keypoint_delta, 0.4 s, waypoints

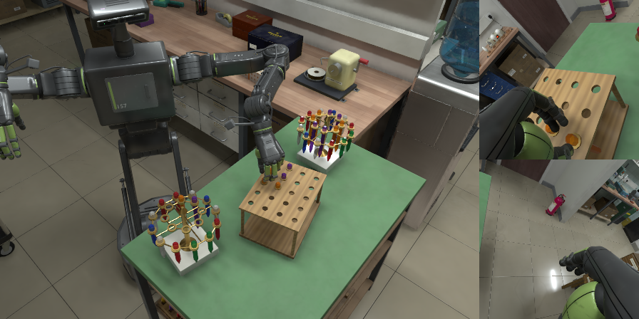R -593 653 776, 0 100 1, 25 1 -97, 96, tips 15 -12 123, 21 106 124, 4 106 125, -13 107 122, -28 104 102. L 83 873 865, -1 100 -1, -42 0 91, 23, tips 15 -28 125, 23 -66 126, 6 -66 125, -10 -40 66, -21 -39 60. Base. Camera 1067, 0 68 73, 100 0 0

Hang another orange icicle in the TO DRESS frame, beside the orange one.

R500500500 L501520500503499494497499506t500493500i500506500m501504501r500500499l500500500 B500500500
